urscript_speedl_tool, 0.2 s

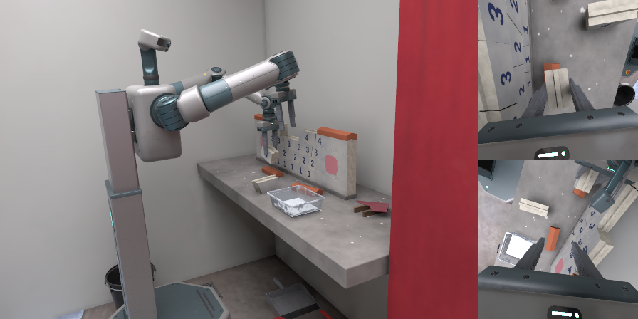R 207 294 1707, 9 99 -4, 73 -4 69, 67. L 136 455 1890, 0 100 -1, -82 -1 -57, 49. Base. Camera 592, -2 25 97, 100 6 0

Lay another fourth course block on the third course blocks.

speedl(in_tool([0.093, -0.110, 0.135, -0.21, -0.32, -1.45]), a=5) # right
rq_move(121) # right
speedl(in_tool([0.000, 0.000, 0.000, 0.00, 0.00, 0.00]), a=5) # left
rq_move(177) # left
set_base([0.000, 0.000, 0.00])
